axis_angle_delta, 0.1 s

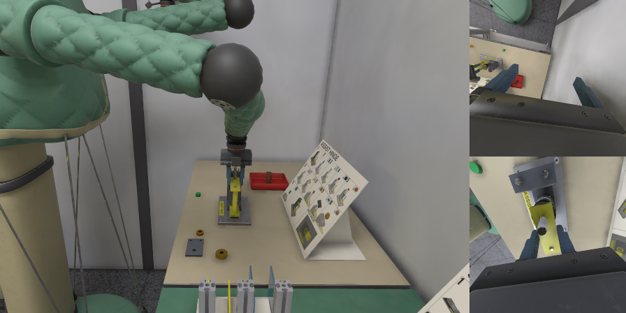R 623 48 138, 0 1 -100, 100 2 0, 35. L 302 578 640, 0 0 -100, 0 100 0, 110. Base. Camera 586 -992 602, 3 94 -33, 100 -2 3

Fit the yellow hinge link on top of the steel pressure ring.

right position: 0.0 -0.1 -0.1; rotation: -1.00 -0.08 0.00 0.5; gripper: 4.8
left position: 0.0 0.0 0.0; rotation: 0.99 0.04 -0.10 0.1
